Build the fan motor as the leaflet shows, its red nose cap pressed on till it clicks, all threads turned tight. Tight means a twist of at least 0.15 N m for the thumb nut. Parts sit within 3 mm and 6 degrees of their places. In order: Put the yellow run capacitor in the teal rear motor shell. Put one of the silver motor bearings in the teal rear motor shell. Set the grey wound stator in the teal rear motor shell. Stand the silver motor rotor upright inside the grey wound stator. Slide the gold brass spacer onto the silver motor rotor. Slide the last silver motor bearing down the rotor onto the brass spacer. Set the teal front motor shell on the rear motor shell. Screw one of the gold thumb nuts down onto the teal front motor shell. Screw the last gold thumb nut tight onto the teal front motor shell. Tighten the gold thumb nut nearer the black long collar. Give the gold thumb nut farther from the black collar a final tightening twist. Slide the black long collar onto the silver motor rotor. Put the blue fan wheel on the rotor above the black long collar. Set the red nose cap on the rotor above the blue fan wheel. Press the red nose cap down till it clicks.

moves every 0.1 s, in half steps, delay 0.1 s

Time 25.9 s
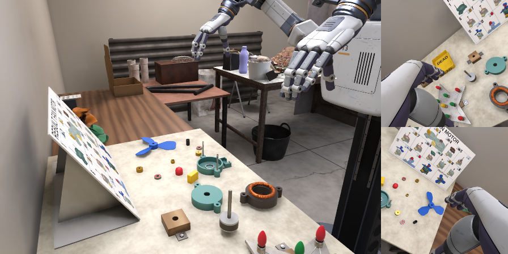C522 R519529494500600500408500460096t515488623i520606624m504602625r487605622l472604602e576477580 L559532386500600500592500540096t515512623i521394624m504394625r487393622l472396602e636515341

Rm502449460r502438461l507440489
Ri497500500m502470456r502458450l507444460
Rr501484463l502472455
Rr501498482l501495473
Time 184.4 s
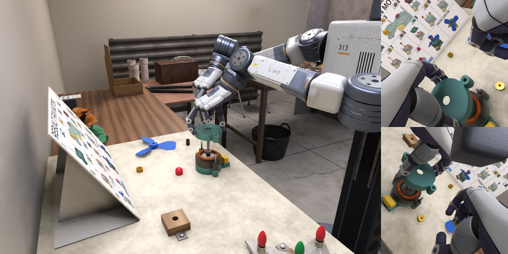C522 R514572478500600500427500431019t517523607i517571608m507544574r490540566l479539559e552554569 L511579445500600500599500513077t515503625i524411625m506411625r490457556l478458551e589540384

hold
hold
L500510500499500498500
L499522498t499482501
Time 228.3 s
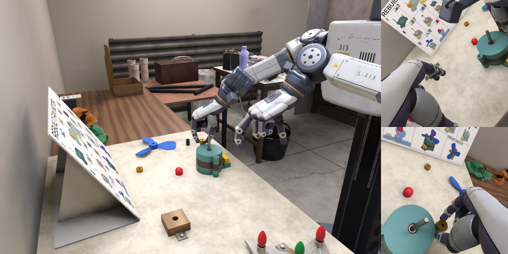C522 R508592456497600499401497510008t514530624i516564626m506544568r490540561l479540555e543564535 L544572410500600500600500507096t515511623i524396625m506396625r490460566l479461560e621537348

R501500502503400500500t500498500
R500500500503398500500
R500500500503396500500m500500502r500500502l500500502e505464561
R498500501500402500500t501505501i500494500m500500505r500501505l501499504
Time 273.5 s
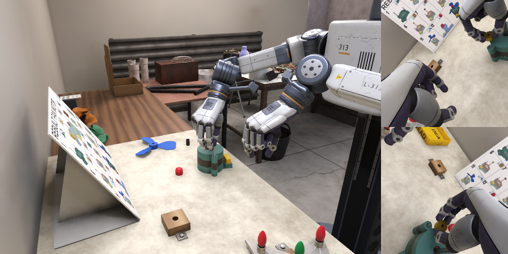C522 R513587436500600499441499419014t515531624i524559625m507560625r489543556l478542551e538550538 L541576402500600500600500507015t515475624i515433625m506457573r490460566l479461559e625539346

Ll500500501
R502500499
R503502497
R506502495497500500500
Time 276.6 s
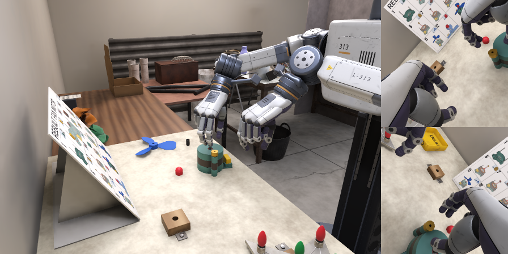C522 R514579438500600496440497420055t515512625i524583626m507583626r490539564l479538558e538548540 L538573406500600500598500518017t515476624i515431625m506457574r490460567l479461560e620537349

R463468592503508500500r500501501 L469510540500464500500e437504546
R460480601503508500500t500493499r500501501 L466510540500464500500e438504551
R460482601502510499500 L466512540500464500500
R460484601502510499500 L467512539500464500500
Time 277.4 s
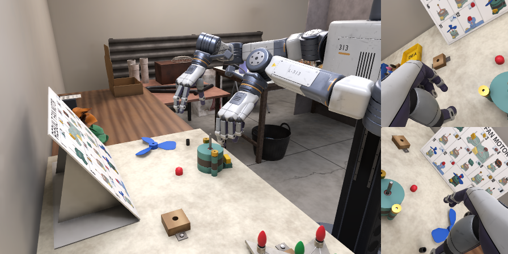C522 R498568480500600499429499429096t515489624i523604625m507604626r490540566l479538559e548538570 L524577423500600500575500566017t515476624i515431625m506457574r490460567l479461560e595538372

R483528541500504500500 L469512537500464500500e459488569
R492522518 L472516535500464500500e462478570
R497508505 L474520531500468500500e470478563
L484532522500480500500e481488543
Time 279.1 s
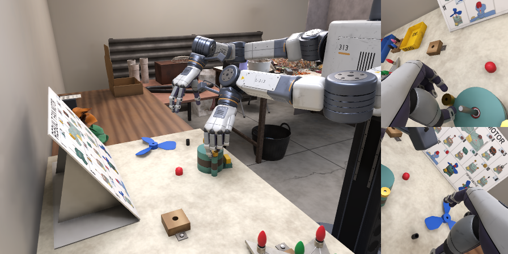C522 R495572488500600499428499431096t515489624i523604625m507604626r490540566l479538559e552538576 L516591434500600500550500587017t515476624i515431625m506457574r490460567l479461560e584539394

L502500499t500495500i500503500
L502502499500502500500
L502502499500506500500i500503500
L502502499500512500500t500496500i500503500
L500500497500530500500t500501500i500503500
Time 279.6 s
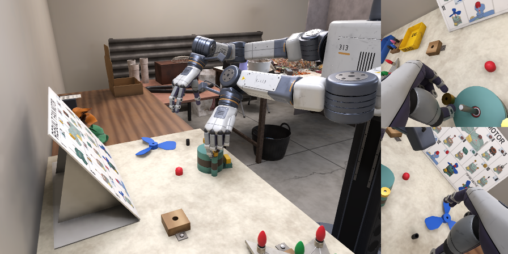C522 R495572488500600499428499431096t515489624i523604625m507604626r490540566l479538559e552538576 L516591434500600500552500586012t515472624i516433625m506457574r490460567l479461560e584539393

L499500498500548500500i500503500
L499500498500568500500i500504500e524486442
L500500500500582500500
L503500500500590500500i500504500
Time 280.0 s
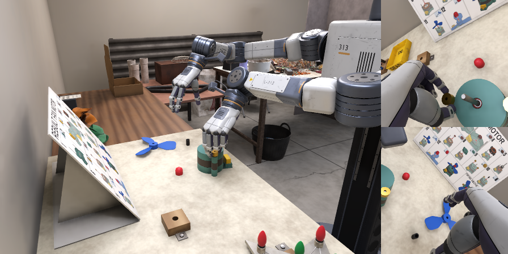C522 R495572488500600499428499431096t515489624i523604625m507604626r490540566l479538559e552537576 L516591434500600500582500558011t515473624i516437625m506457574r490460567l479461560e590537381

L503500500502592499500t500499500i499500500e539492435
L500500500502592499500t500494499i500505498m500500499r500500499l500500499
L500500503503592500500t501488497i502511496m500500497r500500497l501500497
L500498503503588500500t501486496i502514495
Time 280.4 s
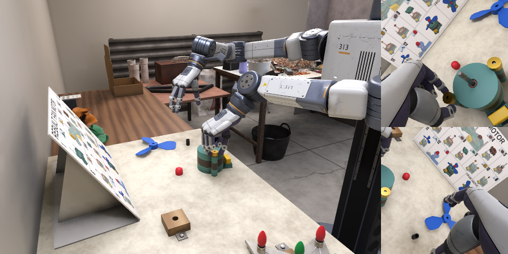C522 R495572487500600499428499431096t515489624i523604625m507604626r490540566l479538559e552537576 L516591433501600499600499503009t515471624i515437625m506457574r490460566l479461560e595536372

L503498503503580500500t501490497i502513496e513486481
L503498503501540502500t501496499i501505499m500501500r500500501l500500501
L501498502501488502500t500501500i500499500m500500502
L501498502500446500500t500503500i500497500
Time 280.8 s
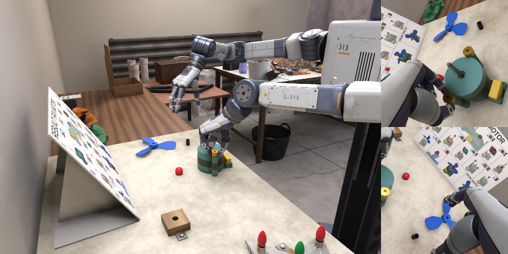C522 R495572488500600499428500431096t515489624i523604625m507604626r490540566l479538559e552538576 L516591433500600499588500453007t515469624i515438625m506457572r490460564l479461557e598534367

L501498502500420500500l500500501e481488521
L498498501500410500500
L498500501500410500500
L498500501500408500500i500498500
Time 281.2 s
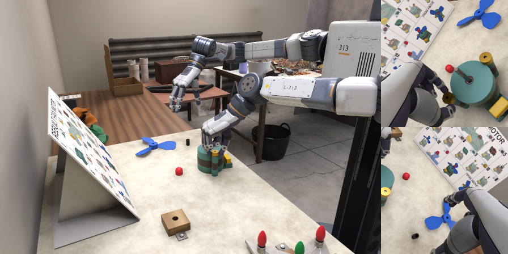C522 R495572488500600499428499431096t515489624i523604625m507604626r490540566l479538559e552538576 L516591433500600500600500501011t515472624i515435625m506456574r490460565l479461559e595533371

L497500500498408501500r500500501e459506569
L498500501497408500500
L500498500497410500500t500502501i499501500m500500501
L500500500498428501500i499504500e474506562
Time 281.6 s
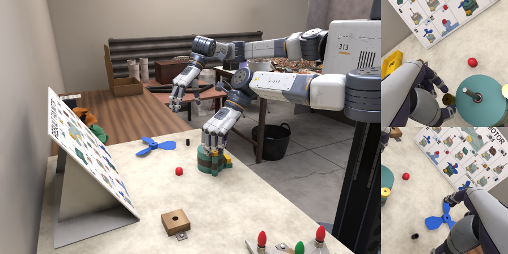C522 R495572488500600499428499431096t515489624i523604625m507604626r490540566l479538559e552537576 L516591434500600500578500563013t515473624i516434625m506456574r490460566l479461559e588534384

L500500500500456500500i500504500
L499500498499484498500i500504500
L502500499499504498500i500504500
L502500499500524500500i500504500
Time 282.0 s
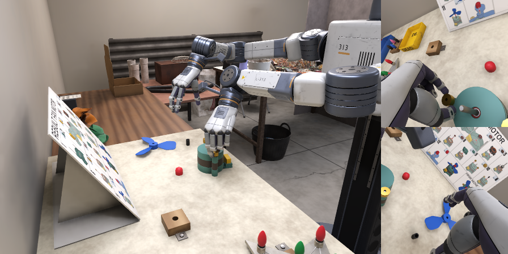C522 R495572488500600499428499431096t515489624i523604625m507604626r490540566l479538559e552538576 L516591434500600500551500586013t515475625i515437625m506456574r490460566l479461559e584535393

L500500500500542500500t500498500i500501500
L500500500500562500500t501493499i501504499m500500499r500500499
L500500500500580500500t501489497i501509497m500500497r500500497l500499498e530490434
L500500500500588500500t501485496i502514495l501500497
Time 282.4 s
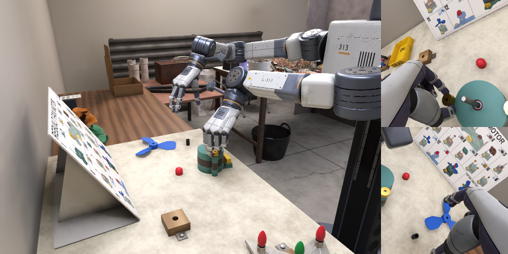C522 R495572488500600499428499431096t515489624i523604625m507604626r490540566l479538559e552538576 L516591434500600500574500567010t515473625i515439626m506456574r490460566l479461559e587535386

L500500500502592499500m500500497r500500497l501500497e539488432
L500500500502592499500t500486496i502514495m500500497r500500497l501499498
L502500499502590499500m500500497l500500498
L502498499503588500500m500500497r500500497l500500498e528496462
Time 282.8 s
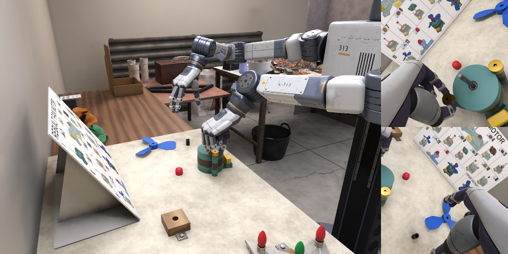C522 R495572488500600499428499431096t515489624i523604625m507604626r490540566l479538559e552538576 L516591434501600499600499508008t516471624i516440625m507456570r491460562l479460556e594533373

L502500499503582500500e517486477
L500498497501558502500t500492498i502509497
L500498497501506502500t500499500i500502500m500500501r500500501l500500501
L500500497500460500500t500502500i500499500
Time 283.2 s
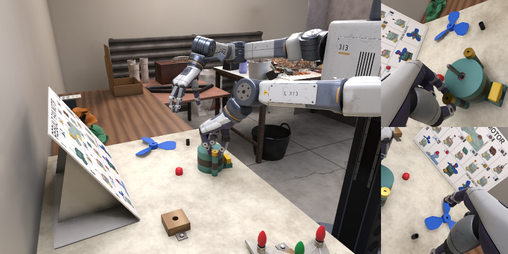C522 R495572488500600499428499431096t515489624i523604625m507604626r490540566l479538559e552538576 L516591434500600500588500453008t516470624i515439625m507456568r491460559l479460554e598531367

L500500497499432498500t500504500i500497500
L500500500500418500500i500498499r500500501e476492531
Re500500500 L500500503500412500500t500501500
L500500503500410500500t500499500i500497500m500500501e463500553
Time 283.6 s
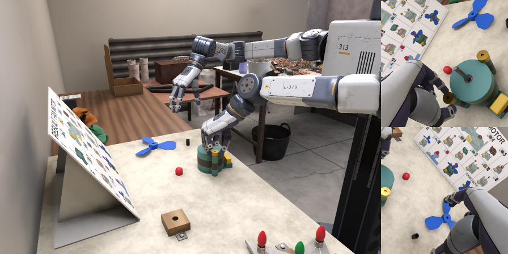C522 R495572488500600499428500431096t515489624i523604625m507604626r490540566l479538559e552537576 L516591433500600500600500493013t516474624i516436625m507456569r491460561l479460555e596530370

L500502500500408500500t499499500i499497500m500500502r500500502l500500502
L497498500498408501500
L501500502499410498500m500500502r499500502e462510578
L501500502499418498500t500500501i500504500m499500504r499500504l500500503
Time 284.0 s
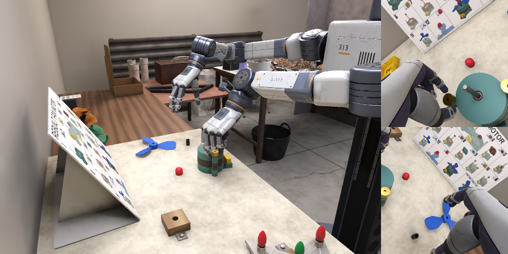C522 R495572488500600499428499431096t515489624i523604625m507604626r490540566l479538559e552538576 L516591433500600500583500556014t515474624i515433625m507456571r491460563l479461556e588532382

L500500503499442498500t500501500
L500502503499472498500i500504500
L500502500500494500500i500504500
L502500499500512500500i500504500
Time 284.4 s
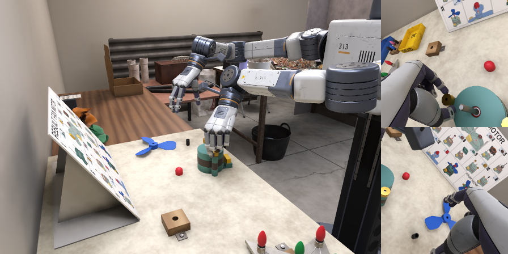C522 R495572488500600499428499431096t515489624i523604625m507604626r490540566l479538559e552537576 L516591434500600500551500586013t515475624i515437625m506456574r490460566l478461559e584533393

L502500499500534500500i500505500e508486472
L500500500500552500500t500497500i500502499r500500499
L500500500502572499500t501493499i501506498m500500498r500499498l501500499
L500500500502586499500t501488497i502511496m500500497r500500497l501500497
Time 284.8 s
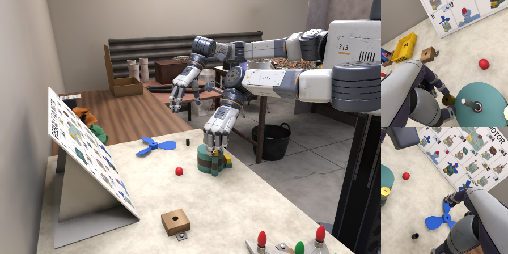C522 R495572488500600499428499431096t515489624i523604625m507604626r490540566l479538559e552538576 L516591434500600500568500573012t515474624i515439626m506456574r490460566l478461559e586531388

L503500500500592500500t501488497i502512496r500500497e539490429
L503500500500592500500t500488497i502512496m500500497r500500497l501500497
L502500499502592499500m500500497r500500497
L502500499502590499500i502513495m500500497r500500497l500500498e530496458
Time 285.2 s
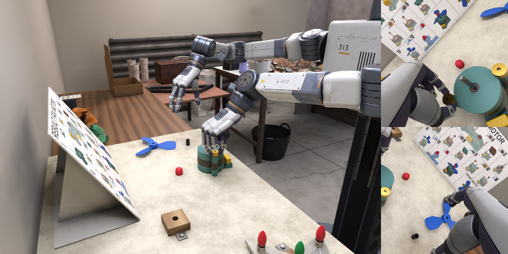C522 R495572488500600499428499431096t515489624i523604625m507604626r490540566l479538559e552538576 L516591434501600499599500516008t517471624i516440625m506456571r490460563l479460556e593530374

L502500499503584500500t499490497m500500497r500500497l500500498e522486470
L502500499503574500500t499491498i502512496
L500498497501536502500t499496499i501506499m500500499r500499500
L500500497500486500500t500501500i500499500m500500502r500500502l500500501
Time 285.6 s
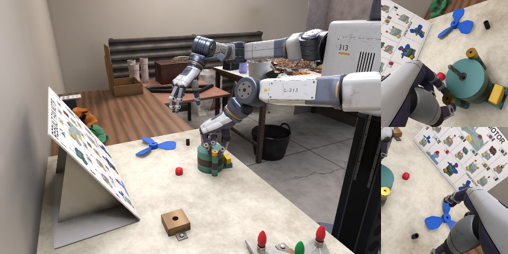C522 R495572488500600499428499431096t515489624i523604625m507604626r490540566l479538559e552538576 L516591434500600500590500456008t517470624i515439625m506455568r490460559l479460554e598529368

L502500499500442500500t500503500i500498500m500500502e494506508
Re500498500 L502500499500416500500t500503500i500498500
L500500500500408500500t500502500e475508535
L497498500500404500500t500499500
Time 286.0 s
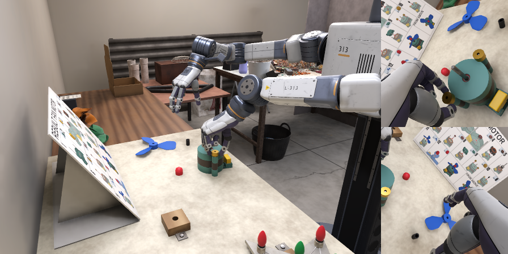C522 R495572488500600499428499431096t515489624i523604625m507604626r490540566l479538559e552538576 L516591434500600500599500487012t517473624i516436626m506455570r490460561l478460555e596529370

L500504503500404500500t499499500i499497500m500500502r500500502l501500502
L498500501500406500500m500501503l501501503e458510573
L498502501500404500500r500500502
R500500500 L500500500499406498500r500500502l500500502e463500582
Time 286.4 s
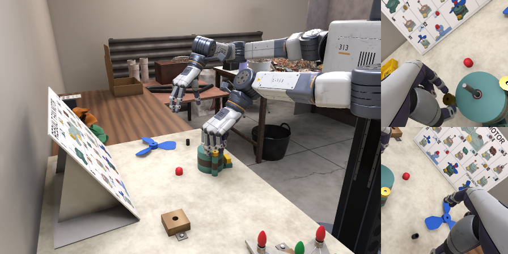C522 R495572488500600499428499431096t515489624i523604625m507604626r490540566l479538559e552537576 L516591433500600500584500554014t515473624i515434626m506456571r490460563l479461556e589532381

L501500502499430498500t500499500
hold
L500500500499492498500
hold
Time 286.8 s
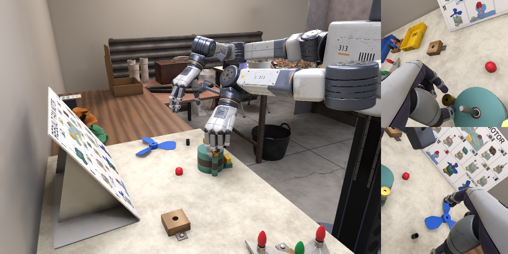C522 R495572488500600499428499431096t515489624i523604625m507604626r490540566l479538559e552538576 L516591434500600500550500587014t515473624i515433626m506456573r490460565l479461558e584532393

L500502500500500500500t500501500i500503500m500500502r500499501l500500501
L501502502500502500500i501506500
L501502502i501506500r500500501
L503502500500506500500i501506500
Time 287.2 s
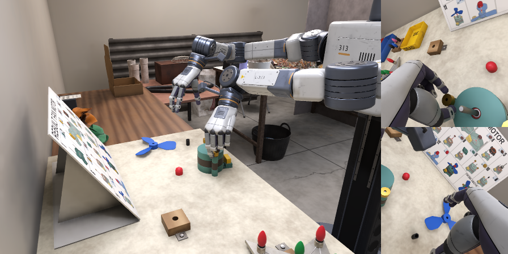C522 R495572488500600499428499431096t515489624i523604625m507604626r490540566l479538559e552538576 L516591434500600500550500587013t515474624i515436626m506456574r490460565l479461559e583532394

L501502502500510500500t500498500i500503499
L501500502500524500500t500494499i500507498m500500499r500500499l500500499
L501500502502540499500t501489498i502511496m500500497r500500497l501500497e512486465
L501500502502562499500t501487497i503515495
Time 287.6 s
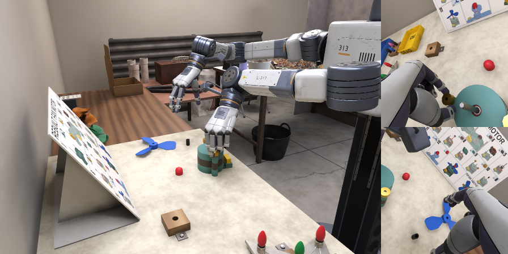C522 R495572488500600499428499431096t515489624i523604625m507604626r490540566l479538559e552538576 L516591434500600499557501582010t515473624i515439626m506456574r490460566l478461559e584532391

L501500502500580500500m500500497r500500497l501499497
L501500502500588500500t500489497m500500497r500500497e535492433
L501500502502590499500t500488497i502516495m500500497r500500497l500500498
L503500500502590499500m500500497r500500497l500500498e538496440
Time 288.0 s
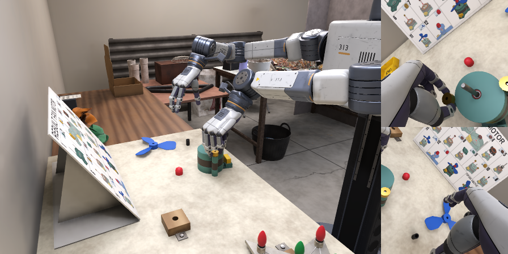C522 R495572488500600499428499431096t515489624i523604625m507604626r490540566l479538559e552537576 L516591434500600499591500541008t516471624i517439626m506456570r490460562l479460555e590530379

L503500500502590499500i502516494m500500497r500500497l500500498
L503500500502586499500i502516494m500500497l500499498e527494464
L502500499503580500500e516490478
L502500499501558502500t500492498i501511497r500499499
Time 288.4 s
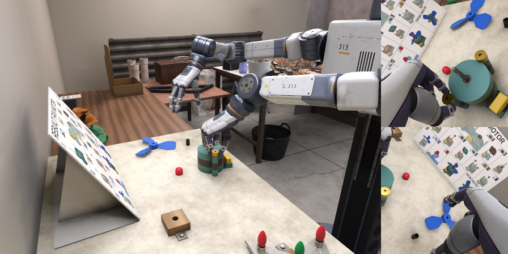C522 R495572488500600499428499431096t515489624i523604625m507604626r490540566l479538559e552537576 L516591434501600499597499476008t516470624i516439626m506456567r491460558l479460553e597529369

L502500499501510502500t500498500i501502500m500500501r500500501l500500501e500488497
Re500510500 L502502499502462499500t499501500i500498500l500501501e495496504
Re501504502 L502502499500432497500t499503500i500497500e489518515
L500502500500416500500t500504500i500497500
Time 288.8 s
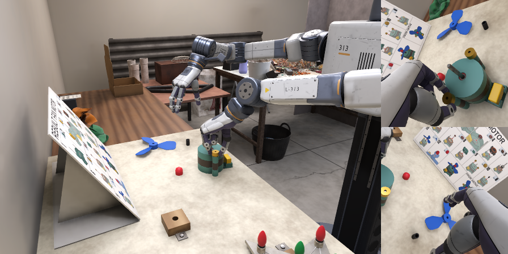C522 R495572488500600499428499431096t515489624i523604625m507604626r490540566l479538559e552538576 L516591434500600500594500465010t516471624i516437626m506456567r491460559l478460553e597527368

L499500498498410501500t500503500i500498500
L497498500498408501500t500500499i500496500m500500501l500500501
L498500501500408500500t499499500i499498499m500501503r500500503l500500503e461504562
L498500501500408500500m500501505r500500504l500501504
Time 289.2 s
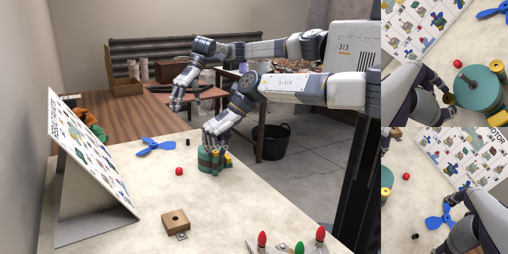C522 R495572487500600500428499431096t515489624i523604625m507604626r490540566l479538559e552538576 L516591433500600500596500527015t516474624i516433626m506456567r491460559l478460554e592530375

L497500500497410500500m500500505r500501503l501501504
L500500500499418498500t500496500i500505500m500500504r499500504l501500504e468500573
L501500502499444498500t500499500i500505500
L500500500499470498500t500501500i500505500l500500501
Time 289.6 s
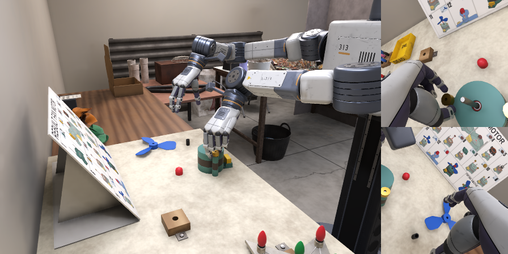C522 R495572488500600499428499431096t515489624i523604625m507604626r490540566l479538559e552538576 L516592434500600500561500579013t515473624i515433625m507457573r490461564l479461559e585532390

L500500500500494500500i500505500r500499501e498510507
L502500499500512500500i500505500
L502500499500532500500t500499500i500502500
L500500500500552500500t501494499i501506498r500500499l500500499
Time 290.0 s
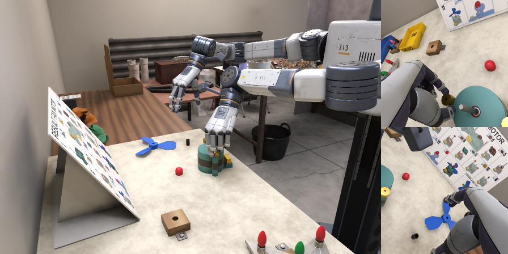C522 R495572488500600499428499431096t515489624i523604625m507604626r490540566l479538559e552538576 L516591434500600500553500585011t515474624i515439626m507457574r490460566l479461560e584532392

L500500503500572500500t501488497i502511496m500500497r500500497l501500497
L501500502500586500500t501486496i502514494
L501500502500592500500i502514495m500500497r500500497l501499497
L500500500502592499500t501486497m500500497r500500497l501500497
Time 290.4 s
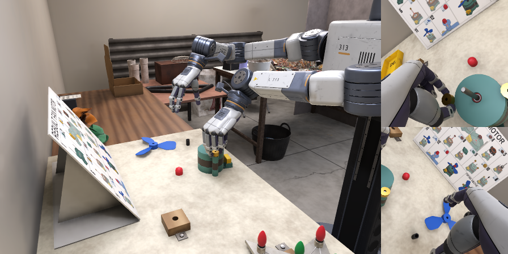C522 R495572488500600499428499431096t515489624i523604625m507604626r490540566l479538559e552538576 L516592434500600500587500549008t515471624i516440625m507457572r490460563l479461557e589531381

L502500499502592499500m500500497l500500498
L502500499502590499500m500500497r500500497l500500498e530496458
L502500499502584499500
L502500499501574502500t500490497i502513496m500500498l500500498
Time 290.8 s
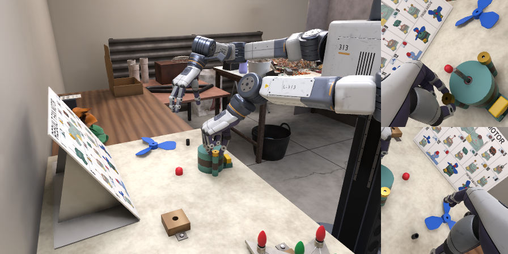C522 R495572488500600499428499431096t515489624i523604625m507604626r490540566l479538559e552538576 L516591434501600499599499484007t516470624i515439625m507457568r490460560l479461554e596531369

L500500497501532502500t500496499i501506499m500500499l501500500
L502500499503482500500t500501500i500499500m500500501r500500501l500500501e497494503
L502500499502442499500t499503500i499497500
L499502498499420498500t500504500i500496499r500500501
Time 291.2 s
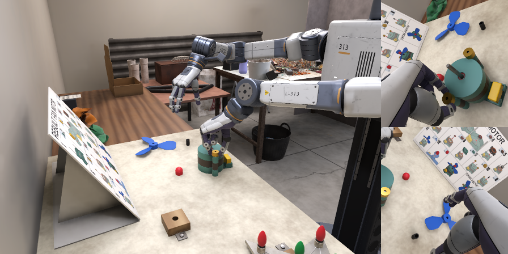C522 R495572488500600499428499431096t515489624i523604625m507604626r490540566l479538559e552538576 L516591434500600500592500461009t516471624i515438626m507456567r490460559l479460554e598531367

L498502501500412500500t500503500e470498539
L498500501500410500500t500501500i500498500m500500501r500500501
L500498500498410501500i500498500m500500502r500500502l500500502
L498498501498408501500m500501503r500499503l500501504e461508568
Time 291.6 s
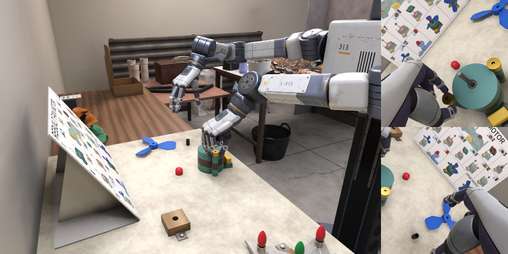C522 R495572488500600500428500431096t515489624i523604625m507604626r490540566l479538559e552538576 L516592434500600500598500521014t516474624i515434625m507456568r490460560l478460554e593531374

L498500501499410498500m500501503r500499503
L501502502499412498500t499496500i499503500m499500504r500500504l501500503e464510578
L501502502499432498500t499495500
L501500502499458498500t499500500i500504500
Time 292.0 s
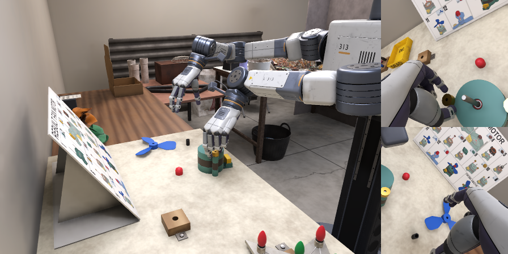C522 R495572488500600499428499431096t515489624i523604625m507604626r490540566l479538559e552538576 L516591434500600500565500576013t515474624i515433625m507458572r490459564l478461558e585533389

L500500500500486500500i501505500m500499501
L502500499500504500500t501501500i501505500
L500500500500526500500i501505500
L500500500499544498500t501497499i500502499
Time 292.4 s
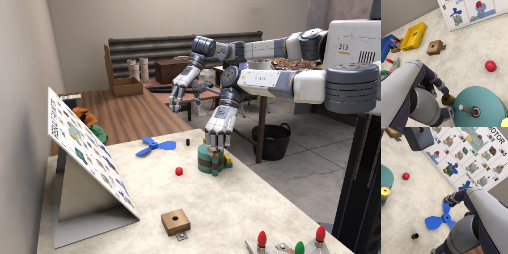C522 R495572488500600499428499431096t515489624i523604625m507604626r490540566l479538559e552538576 L516591434500600500551500586011t514474624i516438626m506457574r490460566l479461559e584534393

L500502500499564498500t501492498i501506497m500500498r500500498l500500499e521486448
L500502500502582499500i500506498m500500497r500500497l500500497
L502500499502590499500m500500497
L502500499502592499500t499493499i501508498m500500497r500500497l501500497e541490431
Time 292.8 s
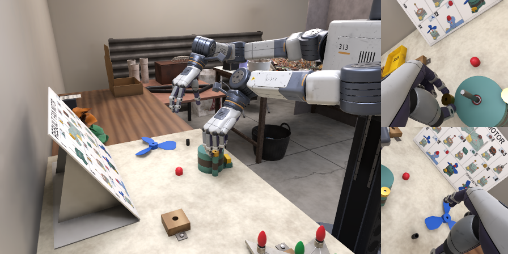C522 R495572488500600499428499431096t515489624i523604625m507604626r490540566l479538559e552538576 L516592434501600499583500555009t516472624i516439625m506456573r491460564l479461558e588532383

L502500499502592499500t498492498i501510497m500500497r500500497
L502500499503590500500t498490498i502511497m500500497l501499498
L502500499503586500500t498489497i502513496m500500497r499500497l500500498e527496464
L500500497501578502500t498488497i502514495m500500497l500500498e516486478
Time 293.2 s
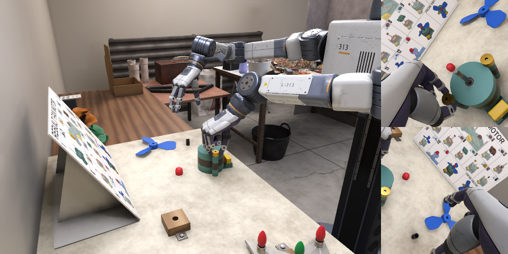C522 R495572488500600499428499431096t515489624i523604625m507604626r490540566l479538559e552538576 L516591434501600499600499491008t516471624i515439625m506456569r491460561l479461555e596530370

L500500497501556502500t499493498i501509497m500500499r500500499l500500499
L500500497502506499500t500499500i500502500m500500501r501500501l500500501
L500500497500458497500t500502500i500498500m500500502
L500502497499426498500t500504500i500496500e489512515
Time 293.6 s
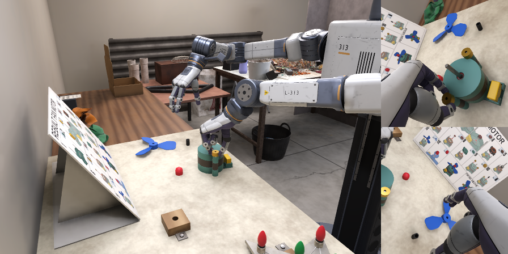C522 R495572488500600499428499431096t515489624i523604625m507604626r490540566l479538559e552538576 L516591434500600500590500457008t516471624i515438626m506456567r491460559l479460553e598529368

Re499498498 L499502498500410500500r500500501
L498500501501404502500t500501500
L497496503498404501500i500498500m500500501r499500501l501500501
L500500503497404500500m500500502r499500502l500500502
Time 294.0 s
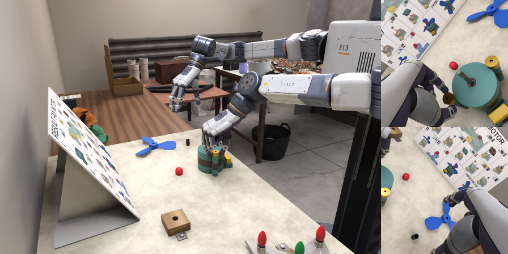C522 R495572487500600499428499431096t515489624i523604625m507604626r490540566l479538559e552538576 L516591433500600501599500516014t516474624i515435626m506456569r491460561l479460554e594530373

L500500503497404500500t499500500m500500502r499499503l500500503
L500500500500404500500m500500502r500500502l500500502e461516584
L501500502500418500500m500500502r500500502l500500502
L501500502499456498500
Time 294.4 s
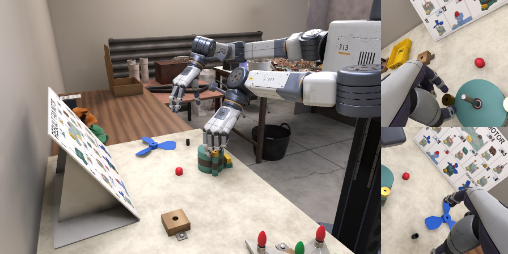C522 R495572488500600499428499431096t515489624i523604625m507604626r490540566l479538559e552538576 L516591434500600500565500576015t515474624i516433626m506456571r490460563l479461557e586534389

L501502502499486498500
Lm500500501r500500501
Lm500500502l500500501
Lt500496500i500505500r500500501
